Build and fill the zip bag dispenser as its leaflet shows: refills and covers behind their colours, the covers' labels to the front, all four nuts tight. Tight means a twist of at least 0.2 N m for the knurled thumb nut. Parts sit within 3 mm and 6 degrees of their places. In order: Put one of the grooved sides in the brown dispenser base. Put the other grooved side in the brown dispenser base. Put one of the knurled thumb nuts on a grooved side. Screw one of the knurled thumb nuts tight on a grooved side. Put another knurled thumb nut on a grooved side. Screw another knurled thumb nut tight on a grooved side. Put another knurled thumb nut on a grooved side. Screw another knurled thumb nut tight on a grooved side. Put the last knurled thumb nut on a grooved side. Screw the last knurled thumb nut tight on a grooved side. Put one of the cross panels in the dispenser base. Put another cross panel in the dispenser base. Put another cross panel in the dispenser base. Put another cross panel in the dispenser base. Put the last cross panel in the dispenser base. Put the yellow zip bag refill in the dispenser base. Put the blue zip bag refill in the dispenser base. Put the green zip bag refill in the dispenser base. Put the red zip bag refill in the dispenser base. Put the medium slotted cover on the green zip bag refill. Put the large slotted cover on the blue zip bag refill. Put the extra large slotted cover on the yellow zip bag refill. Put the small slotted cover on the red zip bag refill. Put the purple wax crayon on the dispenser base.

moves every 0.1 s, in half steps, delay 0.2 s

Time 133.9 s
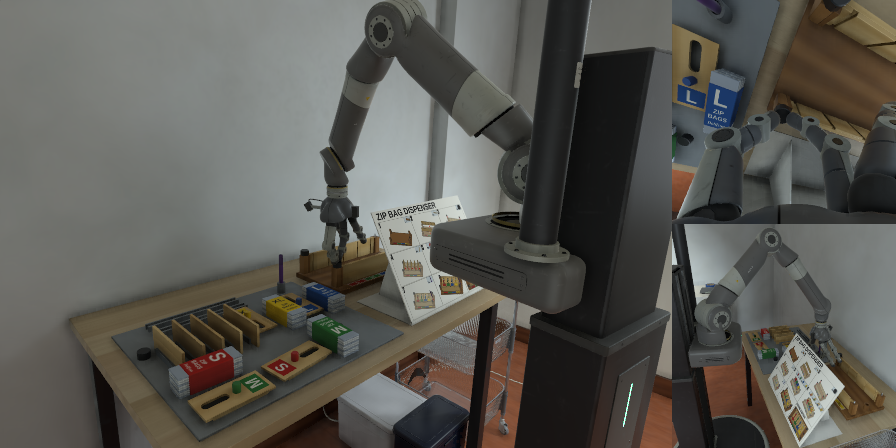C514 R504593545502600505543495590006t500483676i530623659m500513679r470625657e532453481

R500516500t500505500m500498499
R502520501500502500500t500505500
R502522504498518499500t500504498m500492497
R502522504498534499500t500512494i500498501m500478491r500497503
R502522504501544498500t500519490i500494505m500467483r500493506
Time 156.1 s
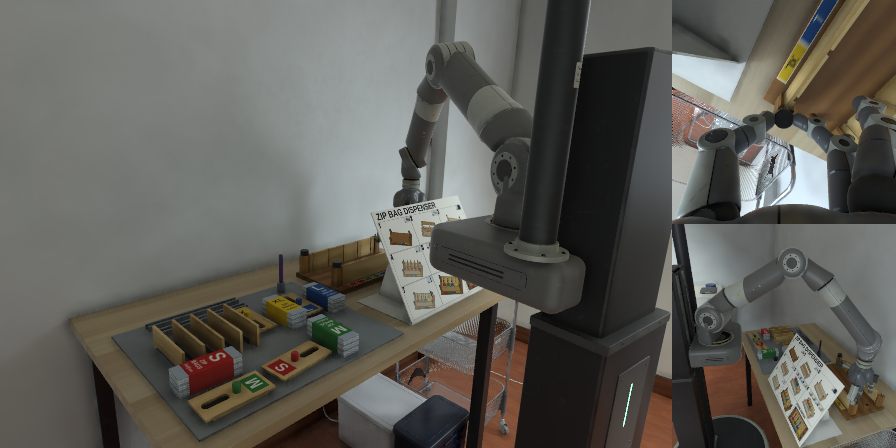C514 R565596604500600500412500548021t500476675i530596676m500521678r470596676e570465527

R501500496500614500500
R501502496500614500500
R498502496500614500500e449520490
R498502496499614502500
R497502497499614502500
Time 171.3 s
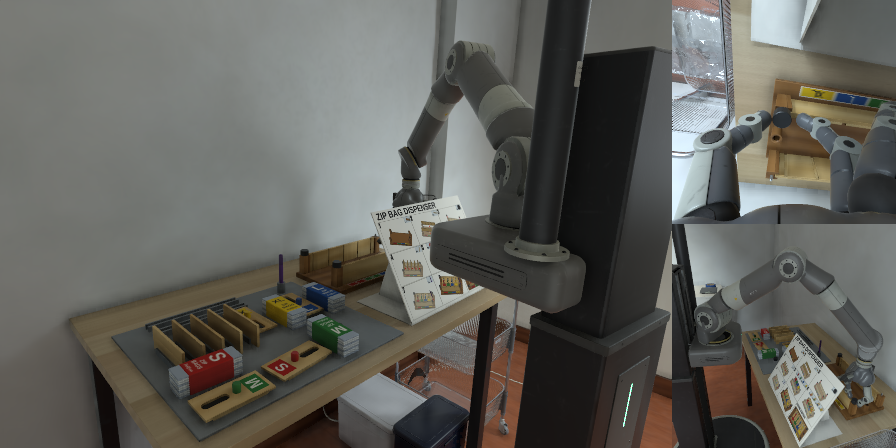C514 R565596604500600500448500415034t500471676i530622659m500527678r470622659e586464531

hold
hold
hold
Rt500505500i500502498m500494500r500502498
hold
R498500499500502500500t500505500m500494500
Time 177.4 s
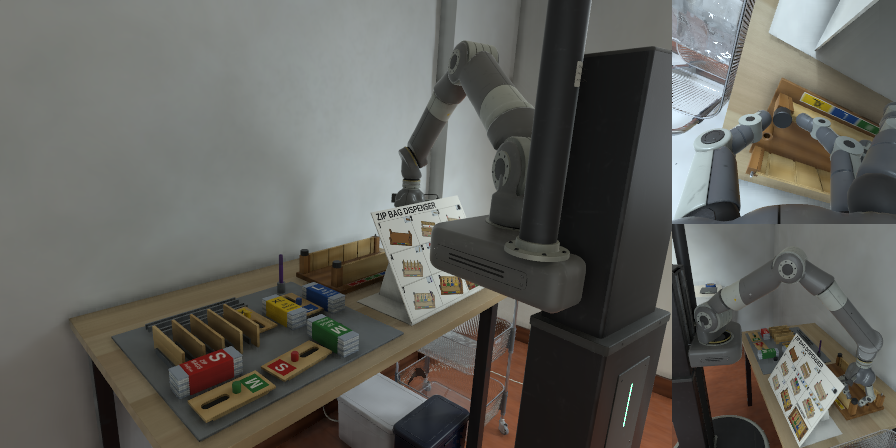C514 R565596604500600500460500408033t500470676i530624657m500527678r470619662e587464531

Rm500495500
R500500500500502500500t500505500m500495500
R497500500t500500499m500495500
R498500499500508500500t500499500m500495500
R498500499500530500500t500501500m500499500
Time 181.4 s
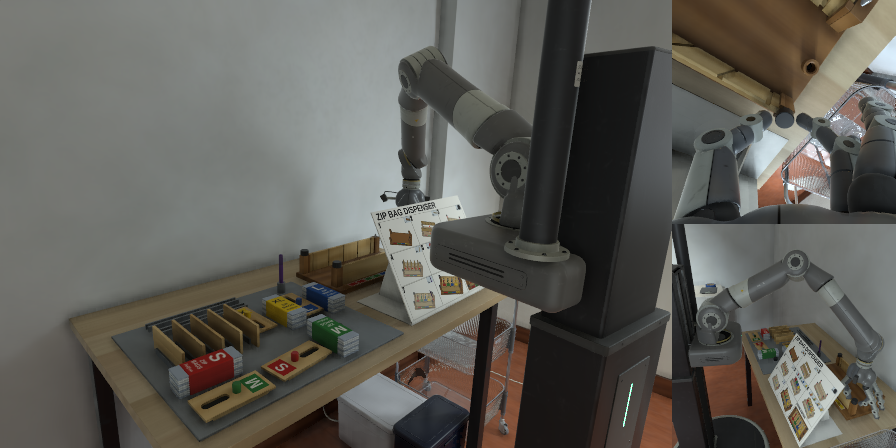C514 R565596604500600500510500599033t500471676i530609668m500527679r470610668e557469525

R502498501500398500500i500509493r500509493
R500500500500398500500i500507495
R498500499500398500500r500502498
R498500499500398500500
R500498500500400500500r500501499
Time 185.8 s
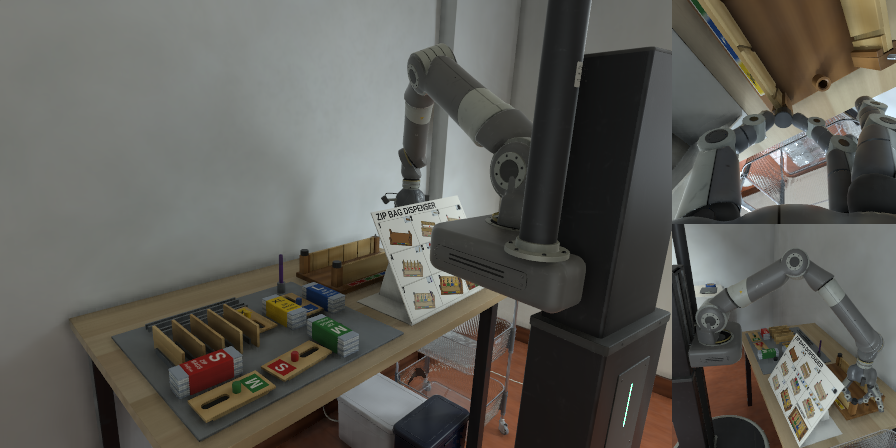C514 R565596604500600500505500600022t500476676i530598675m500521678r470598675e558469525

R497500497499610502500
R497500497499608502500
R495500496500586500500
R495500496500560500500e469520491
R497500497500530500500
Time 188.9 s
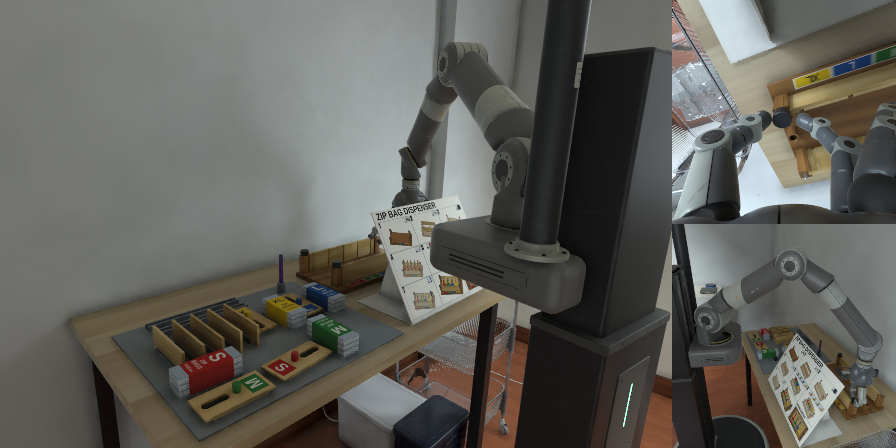C514 R565596604500600500417500444033t500471676i530622659m500527678r470624657e583464530

R500500500500444500500
R503500500500470500500
R501500498
R500500500500500500500
hold
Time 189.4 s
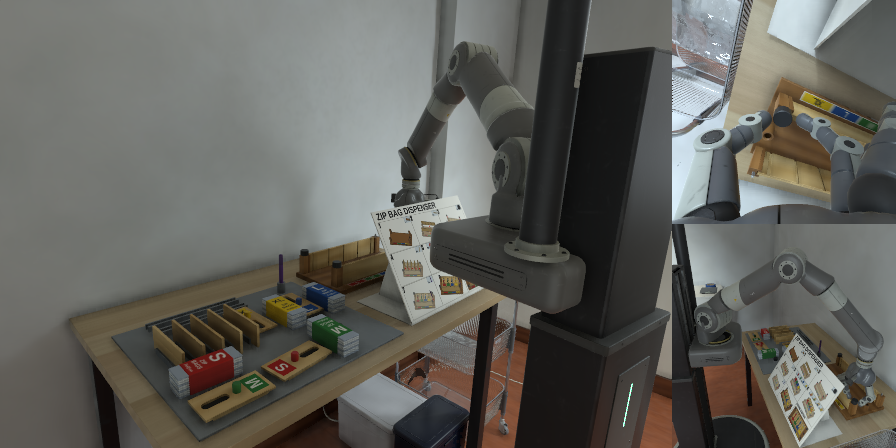C514 R565596604500600500460500408033t500471676i530624657m500527678r470624657e587464531

Rt500504500m500496500
Rt500505500m500495500
R498500499500502500500
R498500499500504500500t500499500m500495500
R498500499500508500500t500499500m500495500
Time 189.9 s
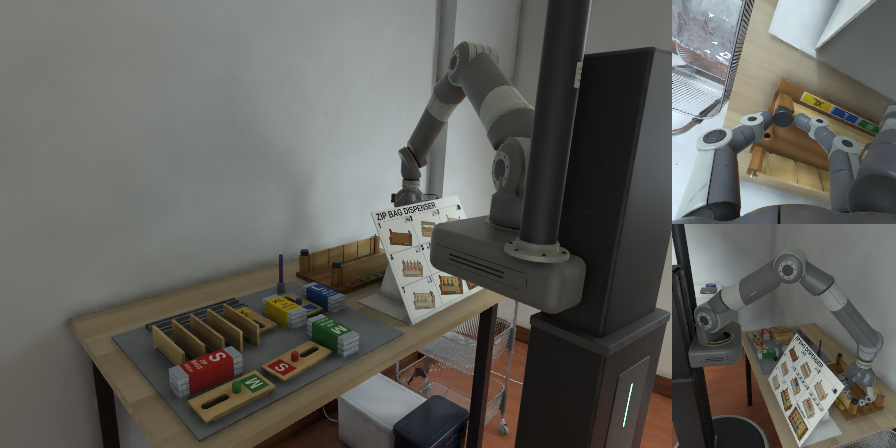C514 R565596604500600500459500409026t500474676i530625657m500523678r470624657e587464531

R498500499500528500500m500495500
R500500500500556500500t500503499m500498499
R500500500500584500500t500506499i500496503m500495498r500496503
R500500500500602500500t500509497i500493506m500491496r500493506
R500498500500610500500i500492506m500490496r500492506
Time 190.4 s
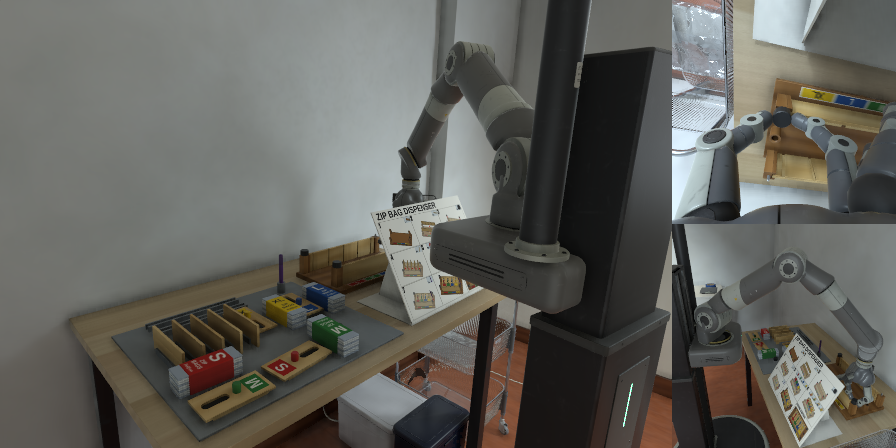C514 R565596604500600500426500433023t500473676i530623658m500520678r470623658e583464530

R500498500500612500500t500509497i500492506m500489496r500492506
R501498498500612500500t500508498i500492506r500492506e455502489
R500498497500610500500i500492505r500492505
R498498496500610500500i500492505r500492505
R500500497500612500500i500492505r500492505
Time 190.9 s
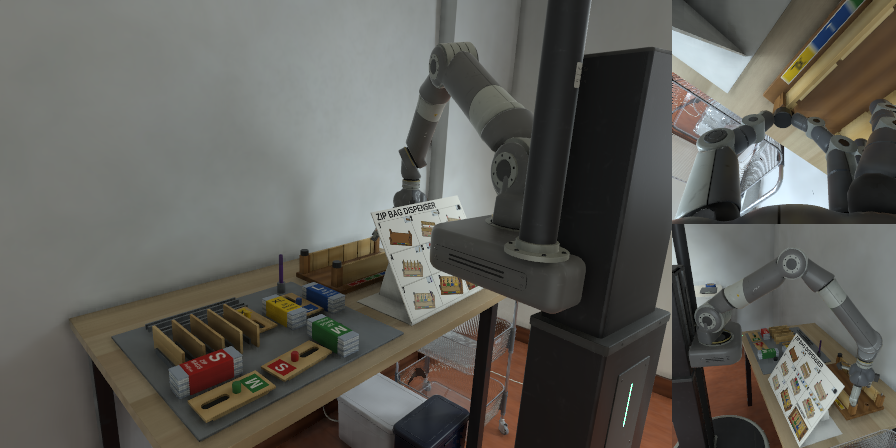C514 R565596604500600500405500532022t500475676i530611667m500520678r470611667e572464528

R500500497500612500500i500492505r500492505
R497498497500610500500i500492504r500492504
R497498497499610502500i500491504r500491504
R497500497499612502500e449520490
R497500497500612500500
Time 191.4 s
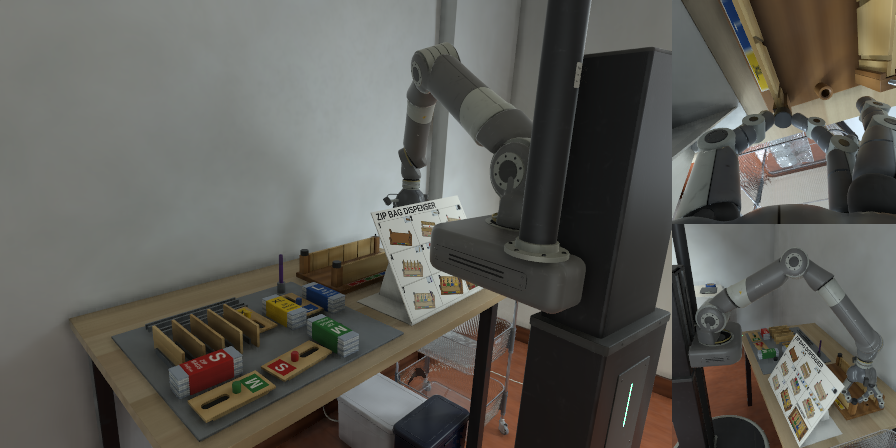C514 R565596604500600500483500599022t500475676i530598674m500520678r470598674e561467525

R495500496500610500500
R497498497500610500500
R497500497499608502500
R497500497500586500500
R497498497500560500500
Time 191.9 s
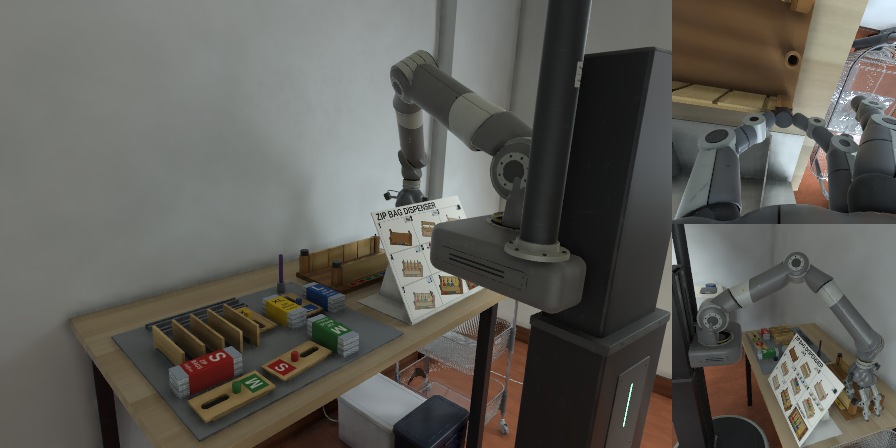C514 R565596604500600500578500563022t500476676i530595675m500521678r470595676e548474522

R496498499499530502500
R496500499499508502500
R497500497500500500500
hold
Rt500504499m500490497
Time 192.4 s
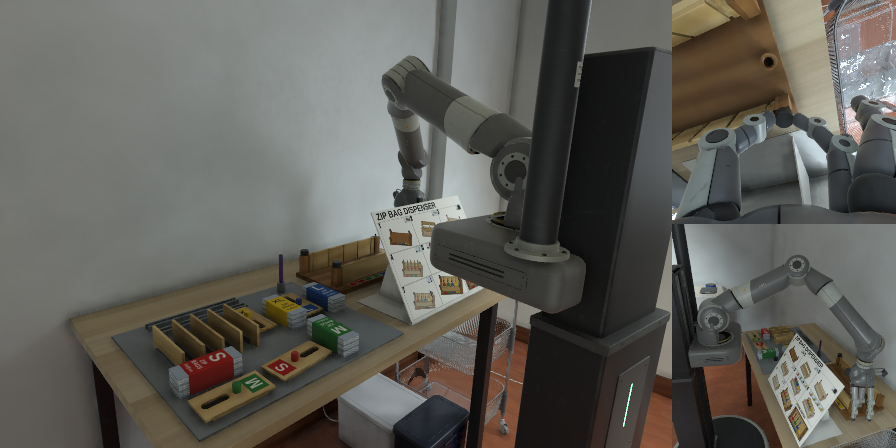C514 R565596604500600500593500538022t500476676i530595675m500521678r470595676e545476522

Rt500501500m500497499
R498496499500490500500t500499500m500501500
R497490500503460497500t500498500m500502500
R497484500503428493500t500496500m500502500
R498484499504412495500t500497500
R498492499501412498500i500510495m500502500r500510495
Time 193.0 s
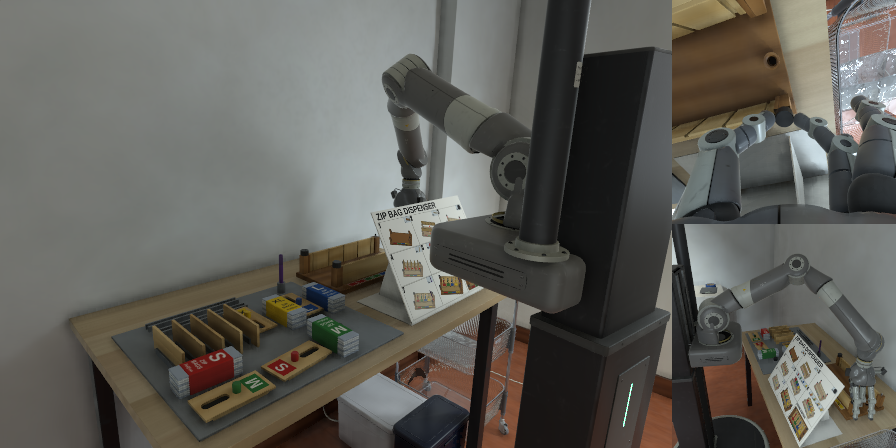C514 R565595604502600502583498556026t500475676i530595675m500524679r470595676e547472521

R502498501500440500500i500519490r500519489e519486502
R500500500500474500500i500518490r500518490
Ri500515490r500513491
Ri500512491r500510493
R502500501500500500500i500509493r500509493
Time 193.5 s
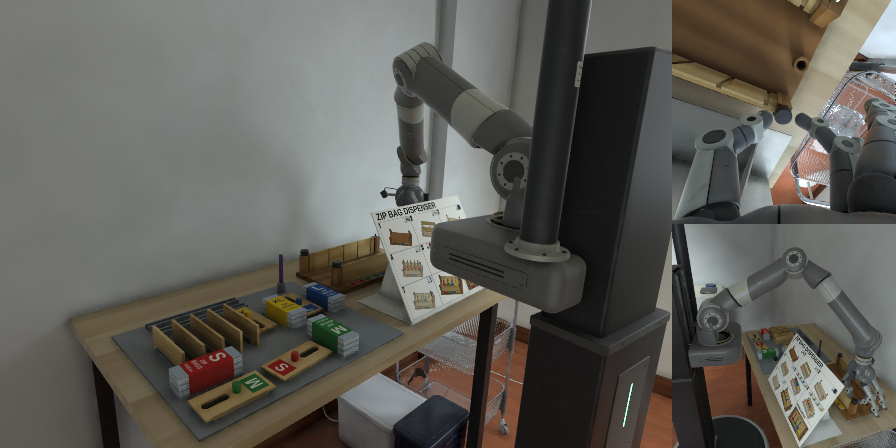C514 R564593604501600504541496591030t500472676i530613666m500526679r470613666e551468521

hold
Rt500504500i500502498m500495500r500504497
R506500499t500505500m500494500
R507502501t500505500m500494499r500501499
Rt500505500m500494499
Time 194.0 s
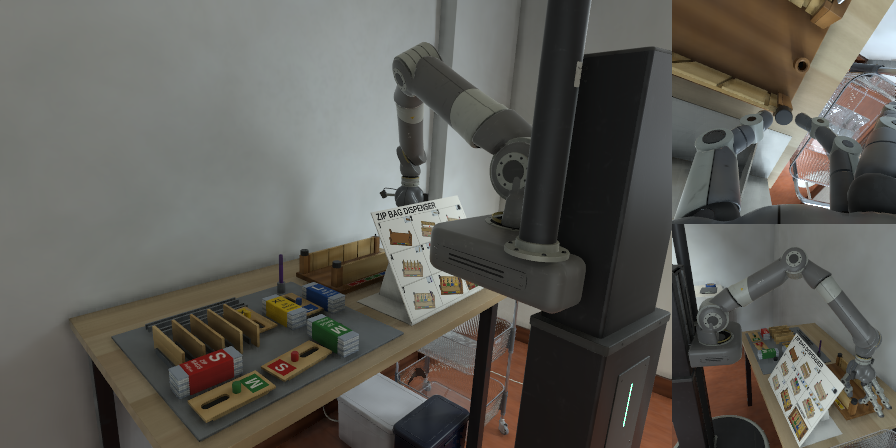C514 R565593604501600504541496591026t500474676i530624658m500524679r470624657e551468521

Rt500505500m500494500
Rt500505500
Rt500499500m500495500
R500500500t500504499i500502498m500494498
Rt500505498i500500499m500493497r500496503
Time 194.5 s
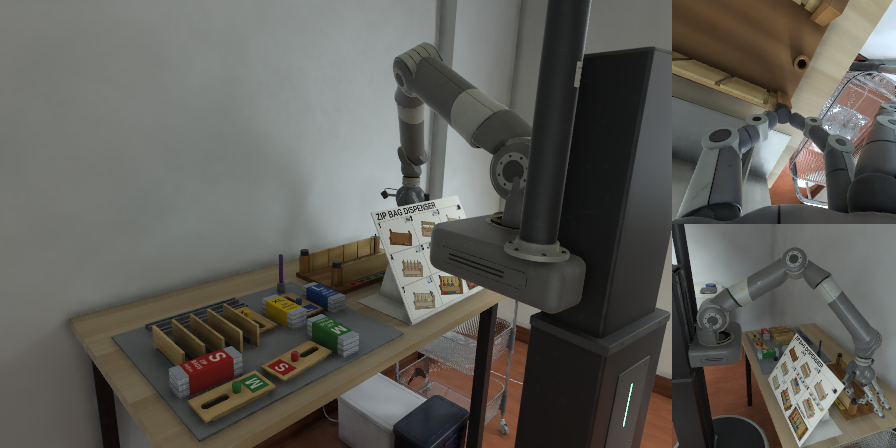C514 R565594604501600504541496591013t500480676i530622659m500516679r470625657e552468521

Rt500506498i500499500m500493497r500495505
Rt500505498i500499500m500493497r500495504
R498506499t500505499i500501499m500491497r500494505
R498512499m500490496r500498502
R498516499t500505499i500503498m500489496r500502498
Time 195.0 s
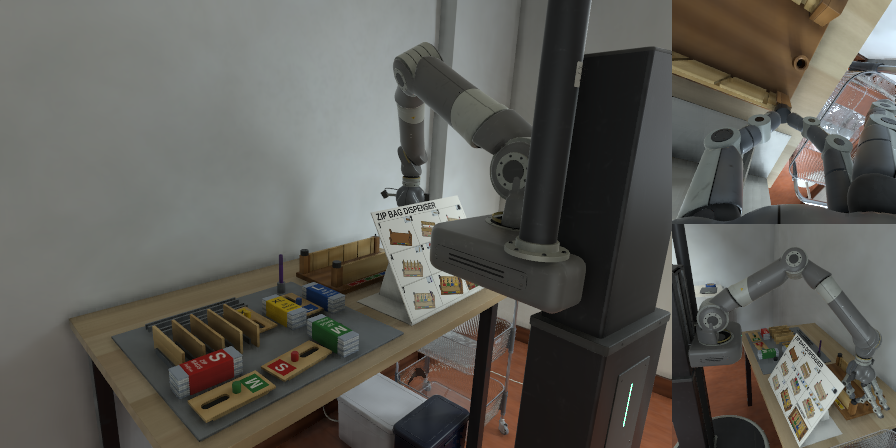C514 R565594604502600504541495591006t500484674i530615665m500514678r470616664e552468521

R498522499498502499500t500505498m500488495
R500522500498518499500t500506498i500502499m500487495r500502498
R500522500500534500500t500507498m500486494r500502498
R500522497500544500500i500498501m500485494
R501522498500550500500t500508497m500484493r500504497
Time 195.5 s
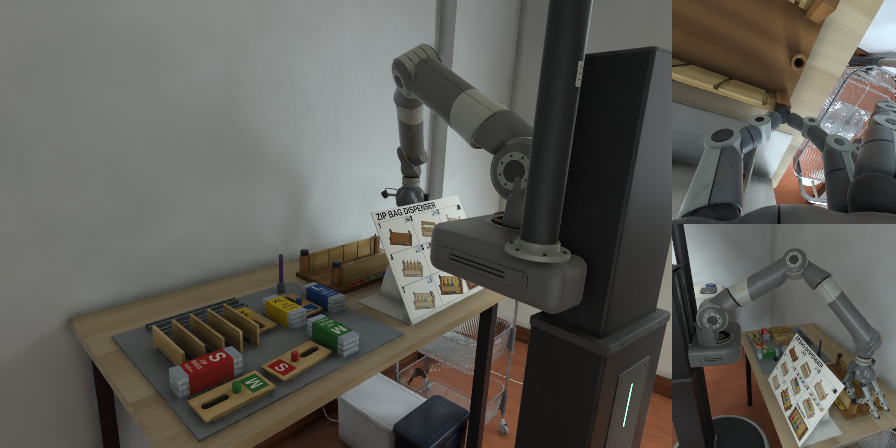C514 R565594604502600504553495585006t500484674i530617664m500513677r470612667e550470521

R500522500498550499500t500509497m500483493r500504497
R500522500498548499500i500502498m500482492
R500522500498544499500t500509497m500480492r500502498
R500522500500538500500t500510497i500504497m500480491
R500522500500534500500t500511496i500504497m500478490r500502499
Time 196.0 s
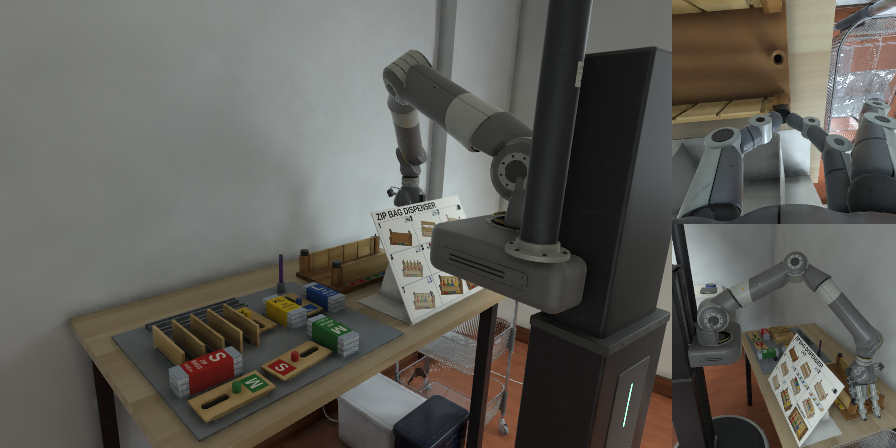C514 R566594604503600503584496554005t500485674i530609669m500513677r470611668e545474520

R500522500498528499500
R500522500498516499500t500512495i500503498m500476489r500503498
hold
Rt500514494i500502498m500474487r500499501
hold
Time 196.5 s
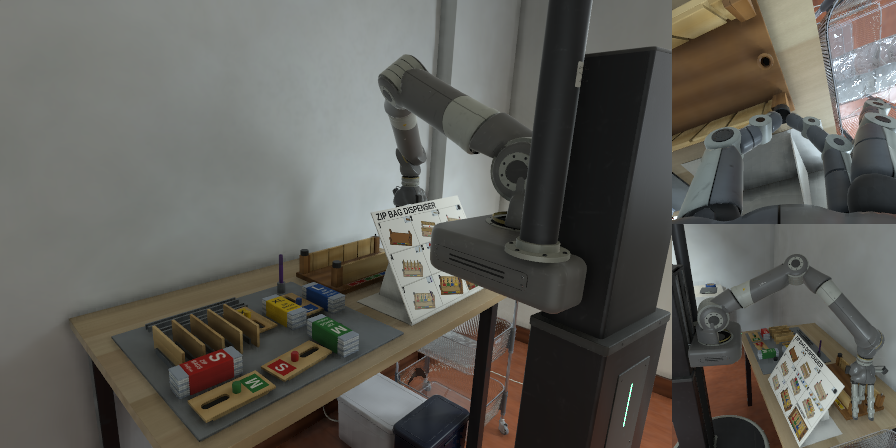C514 R566594604503600502593496536005t500485674i530611669m500513677r470613667e543476520

R500522500500506497500t500515494m500472486r500498501
R500522500500534497500t500516493i500502498m500471485r500498501
R500522500498558499500t500517493i500503498r500498501
R500522500500544500500m500469484r500495503
Rt500518492m500468483r500494504
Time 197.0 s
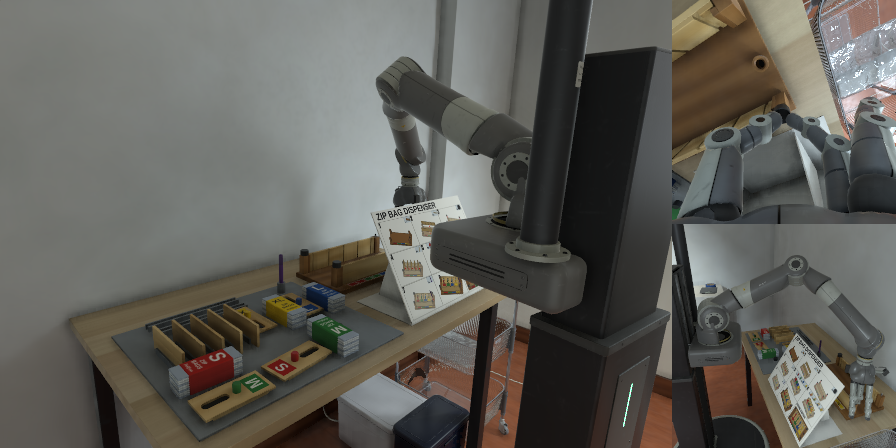C514 R566594604504600501599496514005t500485674i530605672m500513677r470609669e541478520

Ri500503498r500494504
hold
R499520502498504499500
R499520502498520499500
R502520501498532499500r500501499
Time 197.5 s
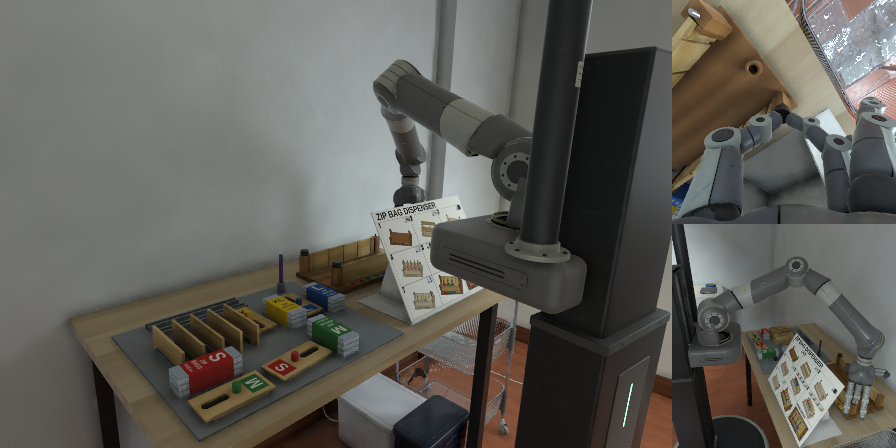C514 R566594604504600501600496505005t500485674i530606672m500513677r470603673e540479520

R500520503498524499500
Rr500500499
R500520503501502498500r500498501
Rr500496502
Rr500495502
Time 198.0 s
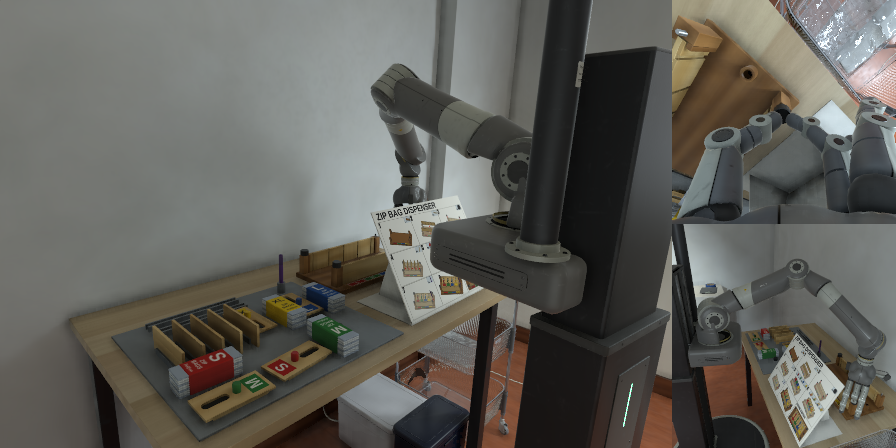C514 R566594604504600500599496490005t500485674i530606672m500513677r470602673e539481520

R500520503i500503498m500469483r500497501
R500516500t500511495i500505496m500478489r500506497
R500510500498498499500t500497500i500510493m500498497r500518489
R500506500t500488502i500517487m500511501r500520487
R500500500500492500500t500486502m500514501r500516489
R497498500500460500500t500484503i500509493m500513502r500512491
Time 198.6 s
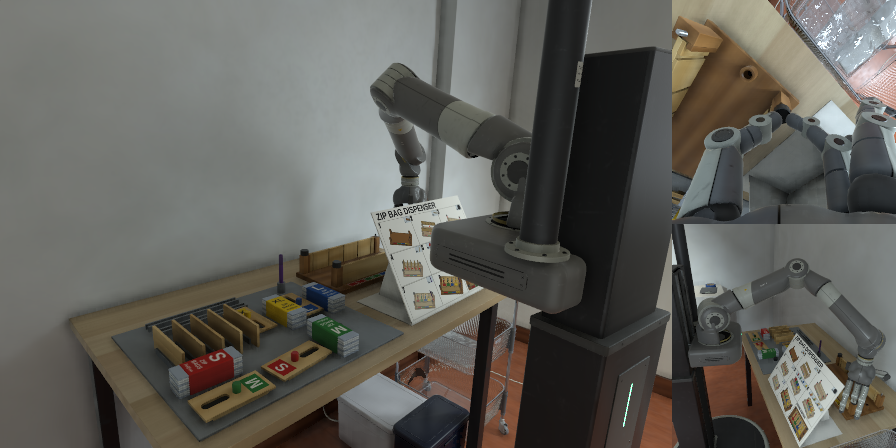C514 R566594604504600500599496490005t500485673i530610669m500513676r470609669e539480519

R497498500501424498500i500505496m500506501
R500496500500402500500t500497501i500504496e528464500
R501498498500394500500t500501500
R500500500500392500500i500503497
R498500499500400500500i500505496
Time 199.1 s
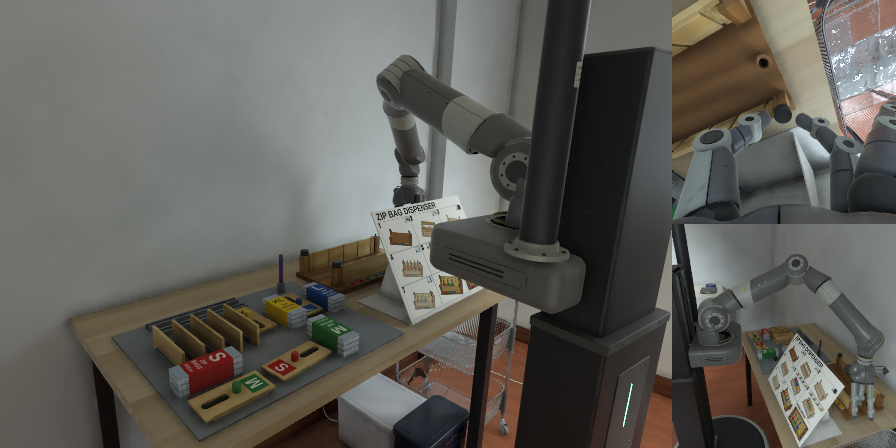C514 R566593604504600502587496549033t500470676i530622659m500526678r470624658e545473520

R500498500500434500500
R500498500500472500500i500502498
R500500500500492500500
hold
hold
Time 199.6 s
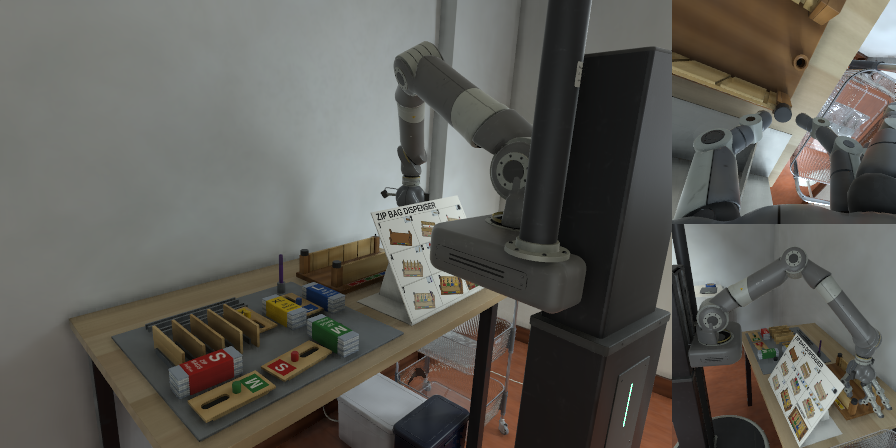C514 R565593604502600504541495591032t500471676i530625657m500527678r470624658e552467521

hold
R499504502t500505500m500495500
hold
Rm500495500
R498502499t500504500m500495500
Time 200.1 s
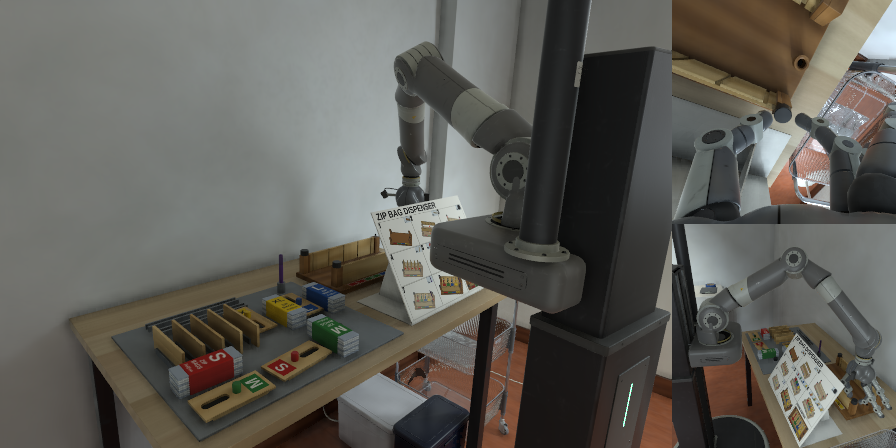C514 R565594604502600504541495591026t500474676i530625657m500523678r470624658e552468521

Rt500504500m500495500
Rt500504500m500495500
Rt500504500m500495500
Rt500504500m500494500
Rt500503499m500493497
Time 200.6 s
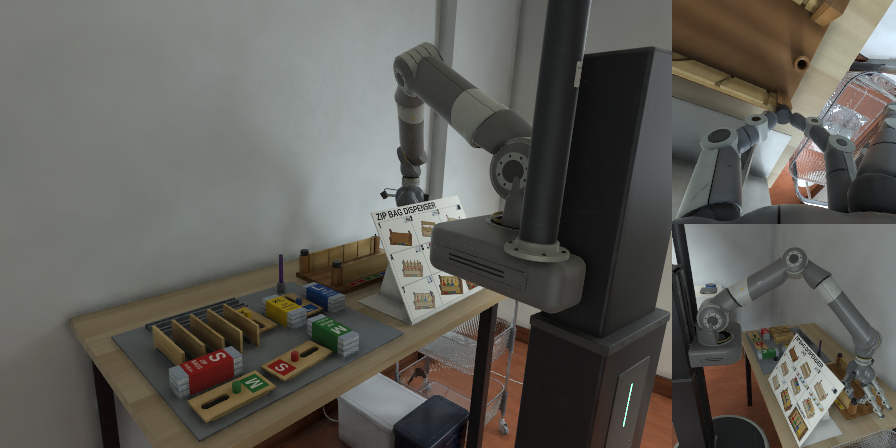C514 R565594604502600504541495591013t500480676i530625657m500516679r470624658e552468521

R500502500t500504498i500496503m500492496r500499501
R500506500t500505498i500495505m500491496r500498502
R498512499t500505499i500494505m500492498r500497502
R498516499t500505499i500494505m500491498r500497502
R498520499499502502500t500506499m500490497r500497502
R500522497499518502500t500507498i500496503m500489496r500494505
R498522496498534499500i500496502m500488496r500493505
